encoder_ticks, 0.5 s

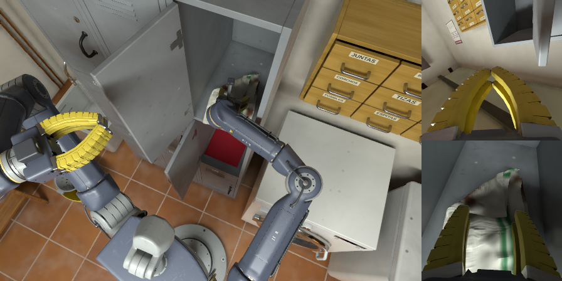R joints 106 2 -91 90 -146 89 51, 676 178 1242, 71 23 -67, 31 -95 0, 86. L joints 158 45 -49 115 134 -117 -85, 193 178 1763, 90 -43 3, 42 89 17, 0. Camera 131 -128 2229, 31 25 -92, 60 -80 -1
3256,2067,1010,3073,382,3065,2624,86,3850,2560,1488,3352,3574,719,1086,0

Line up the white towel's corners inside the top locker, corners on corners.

3281,2065,1025,3055,410,3074,2597,86,3849,2560,1488,3352,3574,719,1086,0
